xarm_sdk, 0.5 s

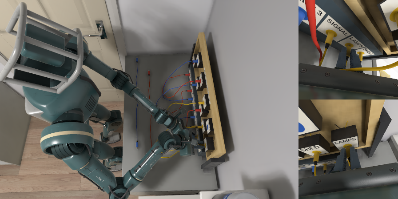R 579 -266 174, 79 -9 -61, -13 -99 -2, 11. L 579 -187 63, 73 -47 -50, -11 -80 59, 11. Base. Camera 326 -462 1173, 5 43 -90, 98 -17 -3
right.set_servo_cartesian([579.2, -266.3, 174.0, -178.5, -52.5, -8.6])
right.set_gripper_position(84)
left.set_servo_cartesian([578.9, -187.4, 62.7, 130.4, -39.6, 29.1])
left.set_gripper_position(84)
base.move(0.0, 0.0, 0.0)

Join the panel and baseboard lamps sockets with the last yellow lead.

right.set_servo_cartesian([596.1, -268.9, 178.0, -178.4, -53.2, -8.7])
right.set_gripper_position(7)
left.set_servo_cartesian([595.7, -186.9, 64.8, 130.3, -39.7, 29.3])
left.set_gripper_position(0)
base.move(-0.1, 0.0, 0.0)
